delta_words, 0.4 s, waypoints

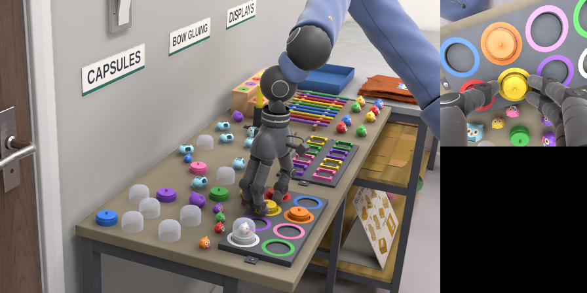R 136 636 1277, -1 100 -1, -68 -1 -73, 43, tips 0 -34 177, 15 32 178, -15 32 178. Base. Camera 1452, 2 37 93, 100 -5 0

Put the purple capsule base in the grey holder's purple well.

R left 13 up 15 away 3 ccw 3 open 8t500496500i500505500m500504500 B500500500
